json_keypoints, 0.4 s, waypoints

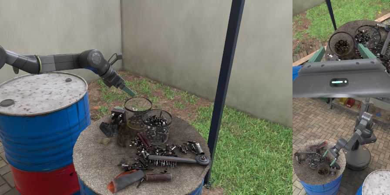R 477 -685 1100, 24 -64 -73, -94 -35 0, 110. Camera -554 -664 1620, 87 -9 -48, -10 -100 2
{"arm": {"points": [448.7, -608.8, 1188.0, 537.9, -662.8, 1100.2, 416.5, -708.1, 1100.4]}}

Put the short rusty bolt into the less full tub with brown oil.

{"done": true}
